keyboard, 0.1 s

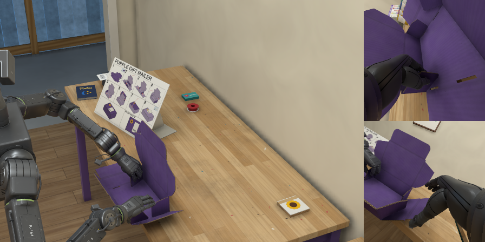R -151 1213 1480, 25 80 55, 66 -56 50, 81, tips 12 -13 102, 18 91 103, 3 91 105, -10 92 101, -24 90 85. L -194 1305 1788, 24 93 27, -76 1 64, 0, tips 11 -34 104, 17 -43 105, 1 -43 103, -10 -42 101, -24 -42 92. Base. Camera 2118, 0 50 87, 100 0 0

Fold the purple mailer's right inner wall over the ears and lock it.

R> a9 f14 s14 i2
